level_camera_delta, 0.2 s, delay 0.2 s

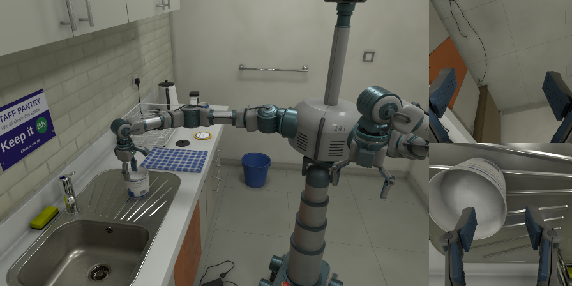R -370 715 1128, 1 100 7, -22 7 -97, 58. L 344 447 617, 0 100 0, 87 0 -49, 96. Base. Camera 1753, -1 45 89, 100 1 0

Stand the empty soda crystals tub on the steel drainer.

R563435508495500501538 L500500500500500500500 B500500500
